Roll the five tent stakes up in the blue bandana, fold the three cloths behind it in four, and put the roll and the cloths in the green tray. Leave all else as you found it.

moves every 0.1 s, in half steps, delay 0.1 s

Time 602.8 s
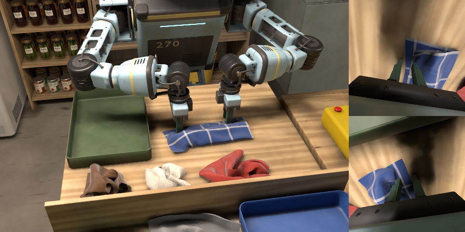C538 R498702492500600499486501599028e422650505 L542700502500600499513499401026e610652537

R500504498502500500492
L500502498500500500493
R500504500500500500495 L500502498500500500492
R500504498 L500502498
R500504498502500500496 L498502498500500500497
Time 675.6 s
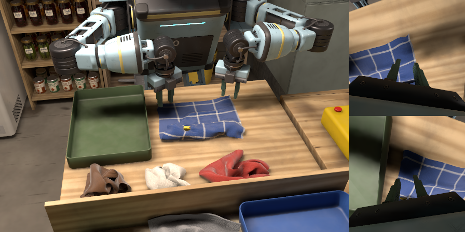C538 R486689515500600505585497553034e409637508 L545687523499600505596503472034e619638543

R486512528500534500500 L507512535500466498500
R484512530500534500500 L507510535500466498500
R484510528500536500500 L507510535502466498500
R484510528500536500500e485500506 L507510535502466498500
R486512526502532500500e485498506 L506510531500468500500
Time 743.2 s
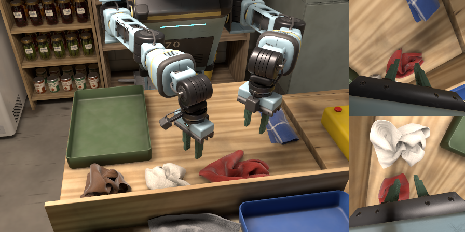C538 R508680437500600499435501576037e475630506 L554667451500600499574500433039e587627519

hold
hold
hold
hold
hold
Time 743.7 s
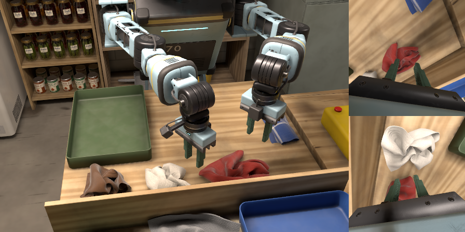C538 R508680431500600500435500576037e476630501 L554667445500600500574500433039e587627513

hold
hold
R507508507500494500497e464498483
R516520512500486500500
R518526517500482500500
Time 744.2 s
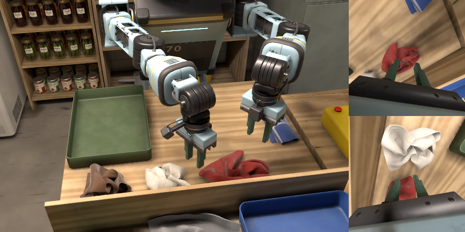C538 R509682432500600500433500574034e470630498 L554667445500600500574500433039e587627513

R524528519500480500500
R527530522500478500500
R527532524500478500500
R522528519500482500500
R513516512500490500500
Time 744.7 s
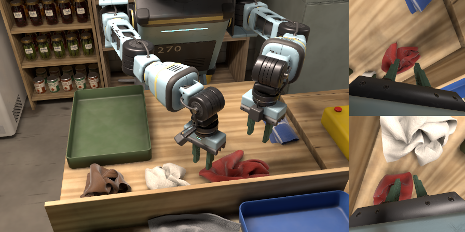C538 R516690438500600500420500560034e466633496 L554667444500600500574500433039e587627513

hold
hold
R500514500500500498500
R500530502498500498500
R499536504498500498500
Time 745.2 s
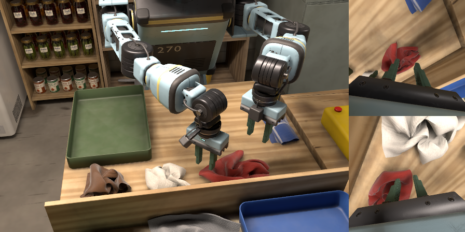C538 R517693439501600500418501558034e465635496 L554667444500600500574500433039e587627513

R501530504498500498500
R502524502498500498500
R500518500
R500514500
R500512500
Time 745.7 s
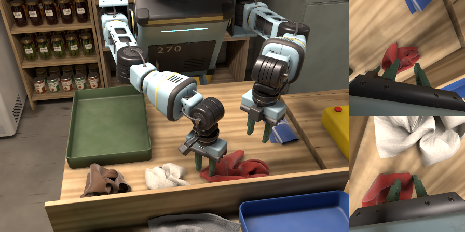C538 R517700439502600498418503558034e462638495 L554667444500600500574500433039e587627513

R500508500
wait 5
R500502500
hold
hold
hold
R500502500500500500496
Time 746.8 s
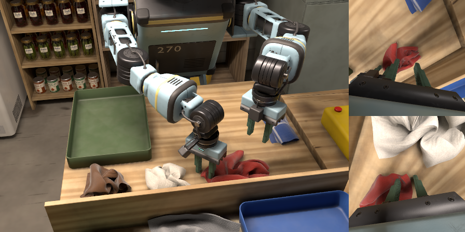C538 R517702439502600498418503558034e462639495 L554667444500600500574500433039e587627513

hold
R500500500500500500496
R502500498
R502502498500500500494
hold
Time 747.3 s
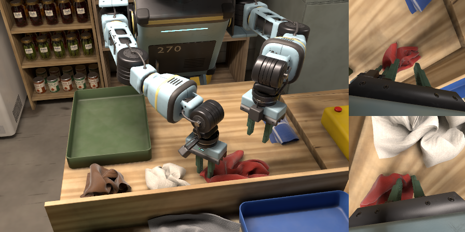C538 R517702439502600498418503558026e463639495 L554667444500600500574500433039e587627513

hold
hold
R500500500502500500496
hold
R502502498
hold
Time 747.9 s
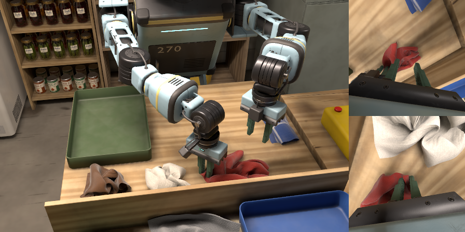C538 R518702439502600498418503558016e464639496 L554667444500600500574500433039e587627513

R500502500500500500496
R500502500
hold
hold
R500502500500500500496
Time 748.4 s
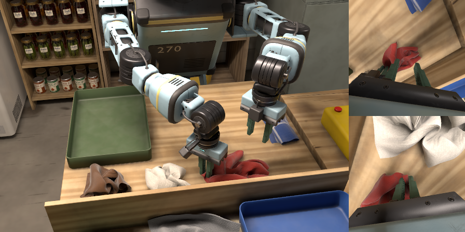C538 R518702439502600498418503558012e464639496 L554667444500600500574500433039e587627513

hold
R500502498
R502502498500500500497
hold
hold
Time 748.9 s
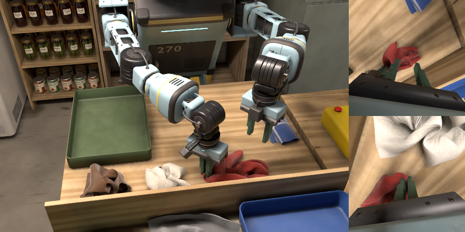C538 R518702439503600498418503558007e465639496 L554667444500600500574500433039e587627513

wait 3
R500492500
R500482502
R500476502
R499478504500500500497
R500486502
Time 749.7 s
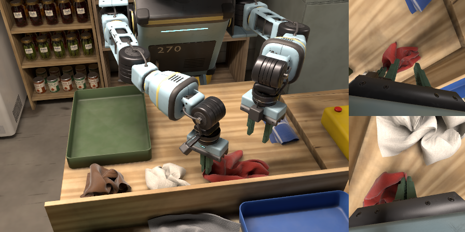C538 R518697439502600498418503558003e463637495 L554667444500600500574500433039e587627513

hold
R500500500500500500504
hold
hold
hold
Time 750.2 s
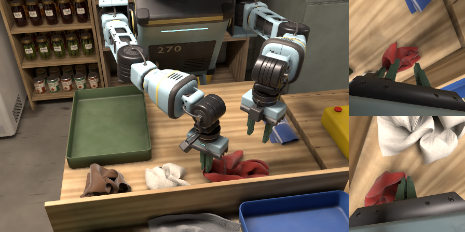C538 R518697439502600498418503558003e463637495 L554667444500600500574500433039e587627513

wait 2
R499470510500506498500 L511496512497510506500
R497442520503512496500 L521490523496520512500
R497428524503512494500e465454491 L526486528496522516500
R499432524503512494500 L523486527496522516500
R495432524505514495500 L523488527496522516500
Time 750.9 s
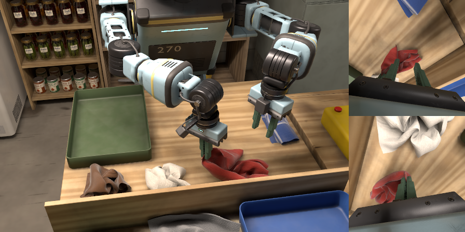C538 R518685443505600499423505564003e457631494 L559665449491600498564504423039e597628516

R494432525505516493500 L520490529496524516500
R496432530505520491500 L518492531494522517500
R495430536508522487500 L514492534491522521500
R493432539508524483500e448470499 L511494536491522521500
R493432539508526483500e447466503 L511496536489522521500
